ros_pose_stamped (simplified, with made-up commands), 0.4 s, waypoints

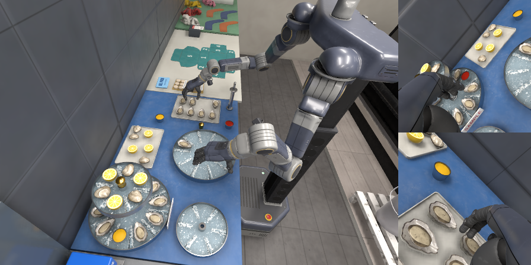R 543 -244 86, 0 0 -100, 98 19 1, 55, tips 15 12 125, 24 82 126, 6 82 125, -10 40 66, -21 39 60. L 394 389 304, 0 0 -100, -94 34 0, 96, tips 15 12 123, 21 -106 124, 4 -106 125, -13 -107 122, -28 -104 102. Base. Camera 442 818 910, 2 -68 -73, -99 -10 6
right_pose: {position: {x: 0.5427, y: -0.2439, z: 0.0855}, orientation: {x: 0.637, y: 0.771, z: 0.003, w: 0.000}}
right_gripper: {position: 0.0551}
right_thumb: {thumb_x: 0.0148, thumb_y: 0.0119, thumb_z: 0.1246}
right_index: {index_x: 0.0239, index_y: 0.0822, index_z: 0.1255}
right_middle: {middle_x: 0.0063, middle_y: 0.0819, middle_z: 0.1255}
right_ring: {ring_x: -0.0101, ring_y: 0.0402, ring_z: 0.0661}
right_little: {little_x: -0.0212, little_y: 0.0388, little_z: 0.0598}
left_pose: {position: {x: 0.3935, y: 0.3887, z: 0.3043}, orientation: {x: -0.575, y: 0.818, z: -0.001, w: 0.001}}
left_gripper: {position: 0.0960}
left_thumb: {thumb_x: 0.0151, thumb_y: 0.0120, thumb_z: 0.1231}
left_index: {index_x: 0.0211, index_y: -0.1057, index_z: 0.1242}
left_middle: {middle_x: 0.0040, middle_y: -0.1062, middle_z: 0.1253}
left_ring: {ring_x: -0.0125, ring_y: -0.1069, ring_z: 0.1215}
left_little: {little_x: -0.0281, little_y: -0.1044, little_z: 0.1022}
base: {forward: 0.0000, left: 0.0000, turn_left: 0.000}

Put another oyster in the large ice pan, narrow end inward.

right_pose: {position: {x: 0.5420, y: -0.2834, z: 0.0768}, orientation: {x: 0.685, y: 0.729, z: 0.002, w: 0.001}}
right_thumb: {thumb_x: 0.0149, thumb_y: 0.0116, thumb_z: 0.1246}
right_index: {index_x: 0.0238, index_y: 0.0819, index_z: 0.1255}
right_middle: {middle_x: 0.0063, middle_y: 0.0821, middle_z: 0.1255}
right_ring: {ring_x: -0.0099, ring_y: 0.0402, ring_z: 0.0656}
right_little: {little_x: -0.0209, little_y: 0.0387, little_z: 0.0598}
left_pose: {position: {x: 0.3937, y: 0.3889, z: 0.3042}, orientation: {x: -0.575, y: 0.818, z: 0.000, w: 0.001}}
base: {forward: -0.0001, left: -0.0001, turn_left: 0.000}
